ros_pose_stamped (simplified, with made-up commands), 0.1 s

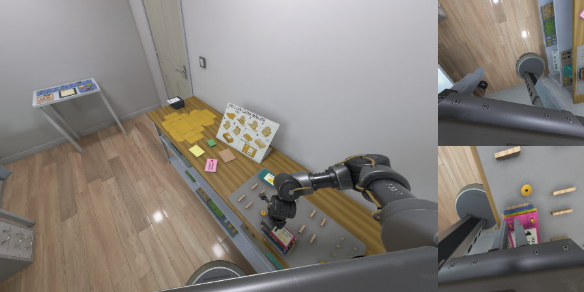R 311 -264 81, 0 0 -100, 55 -83 0, 15. L 349 468 570, 0 0 -100, 0 -100 0, 110. Base. Head -7 46. Camera 130 -10 821, 69 -9 -72, -12 -99 0
right_pose: {position: {x: 0.3105, y: -0.2636, z: 0.0813}, orientation: {x: 0.957, y: 0.288, z: 0.000, w: 0.000}}
right_gripper: {position: 0.0146}
left_pose: {position: {x: 0.3486, y: 0.4678, z: 0.5699}, orientation: {x: 1.000, y: 0.000, z: 0.000, w: 0.000}}
left_gripper: {position: 0.1100}
base: {forward: 0.0000, left: 0.0000, turn_left: 0.000}
head: {pan: -0.124, tilt: 0.802}

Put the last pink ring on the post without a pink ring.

right_pose: {position: {x: 0.3106, y: -0.2635, z: 0.0762}, orientation: {x: 0.957, y: 0.289, z: 0.000, w: 0.000}}
right_gripper: {position: 0.0122}
left_pose: {position: {x: 0.3487, y: 0.4679, z: 0.5699}, orientation: {x: 1.000, y: 0.000, z: 0.000, w: 0.000}}
